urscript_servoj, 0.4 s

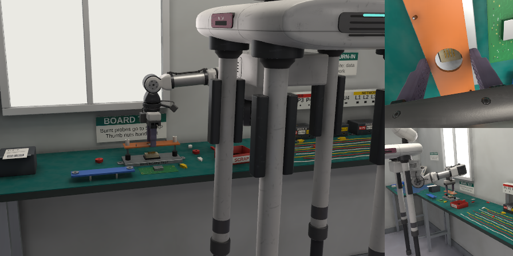R joints 24 99 -91 111 98 -84 -4, 640 247 79, 1 3 -100, -100 0 -1, 57. Torso joints 590. Base. Camera -934 565 520, 93 -28 -23, -29 -96 1
servoj([0.4248, 1.7289, -1.5957, 1.9352, 1.7021, -1.4660, -0.0665])
rq_move(123)
set_torso([0.590])
set_base([0.000, 0.000, 0.0000])

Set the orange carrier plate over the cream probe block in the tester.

servoj([0.4250, 1.7265, -1.5963, 1.9276, 1.7021, -1.4675, -0.0758])
rq_move(146)
set_base([0.000, 0.000, 0.0001])
